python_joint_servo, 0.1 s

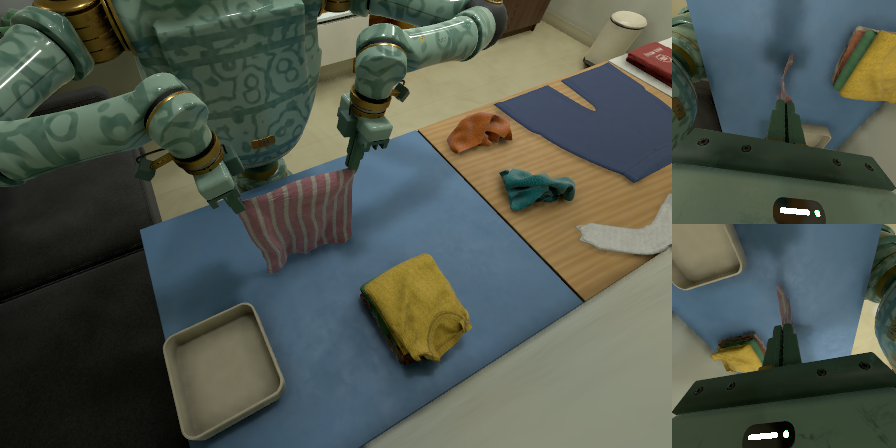R joints 91 43 -83 125 122 -102 23, 378 -118 270, 3 18 -98, -100 0 -3, 2. L joints 88 44 -80 125 123 -105 23, 373 122 267, 2 -18 -98, 100 -1 2, 1. Torso joints 382. Base. Camera 777 -129 746, -49 27 -83, 45 89 2
right.servo_j([1.595, 0.755, -1.455, 2.176, 2.123, -1.776, 0.401])
right.gripper.move(0.002)
left.servo_j([1.530, 0.764, -1.391, 2.187, 2.141, -1.839, 0.410])
left.gripper.move(0.001)
torso.move(0.382)
base.move(0.000, 0.000, 0.000)

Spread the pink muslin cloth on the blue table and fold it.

right.servo_j([1.563, 0.756, -1.478, 2.204, 2.129, -1.760, 0.414])
right.gripper.move(0.005)
left.servo_j([1.501, 0.773, -1.415, 2.217, 2.153, -1.826, 0.420])
left.gripper.move(0.004)
